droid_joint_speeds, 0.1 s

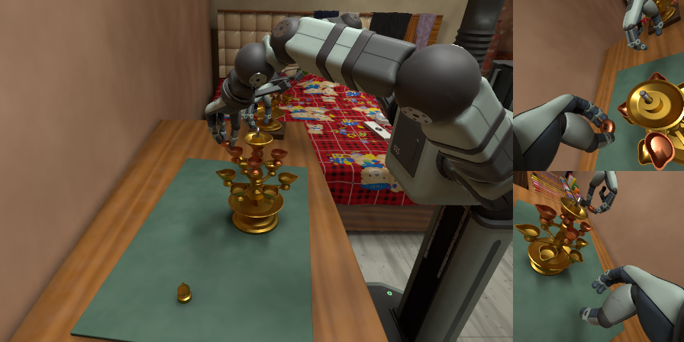R joints 149 49 45 112 40 -23 -49, 481 -178 208, -9 12 -99, 84 55 -1, 35, tips 13 16 104, 20 63 105, 5 63 105, -8 34 55. L joints 133 25 66 83 49 -28 -61, 559 58 259, -1 -2 -100, -71 71 -1, 18, tips 12 -23 105, 20 -54 106, 5 -53 105, -8 -36 47. Torso joints 618. Base. Camera 508 693 547, -2 -87 -50, -100 1 2

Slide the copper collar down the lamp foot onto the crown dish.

[-0.01, -0.01, 0.00, -0.01, -0.01, 0.00, -0.01, 0.56, 0.000, 0.000, 0.000, 0.000, 0.000, 0.000, 0.000, 0.000, 0.000, 0.000, 0.000, 0.000, 0.35, 0.02, 0.16, 0.28, 0.28, -0.03, 0.45, 0.96, 0.000, 0.000, 0.000, 0.000, 0.000, 0.000, 0.000, 0.000, 0.000, 0.000, 0.000, 0.000, 0.000, 0.000, 0.000, 0.00]
